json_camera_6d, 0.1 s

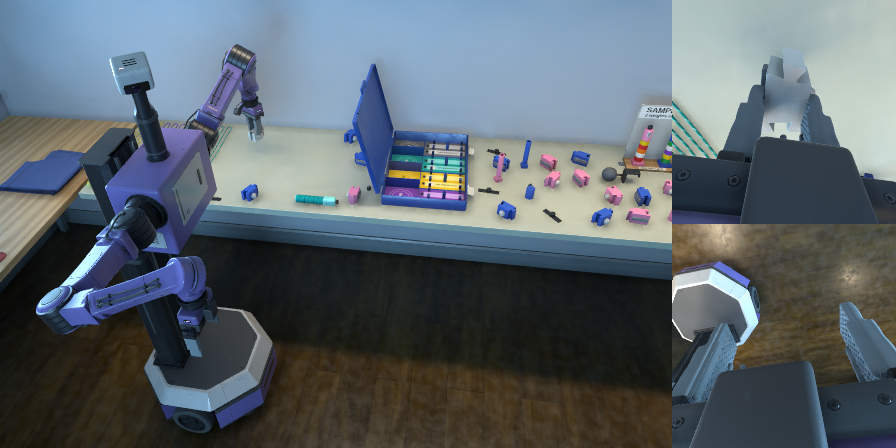R -321 270 1327, 5 76 65, -19 64 -74, 94. L -348 -405 2330, 5 75 66, 74 41 -53, 34. Base. Camera 1298, -5 -76 -65
{"right": {"position": [-0.321, 0.270, 1.327], "rotation": [0.980, 0.087, -0.178, -0.192, 0.642, -0.742], "gripper": 0.094}, "left": {"position": [-0.348, -0.405, 2.330], "rotation": [0.669, -0.515, 0.536, 0.742, 0.412, -0.530], "gripper": 0.034}, "base": [0.000, 0.000, 0.000]}

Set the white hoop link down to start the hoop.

{"right": {"position": [-0.321, 0.270, 1.327], "rotation": [0.980, 0.087, -0.178, -0.192, 0.643, -0.742], "gripper": 0.094}, "left": {"position": [-0.366, -0.368, 2.282], "rotation": [0.415, -0.607, 0.677, 0.908, 0.240, -0.342], "gripper": 0.025}, "base": [0.000, 0.000, 0.000]}
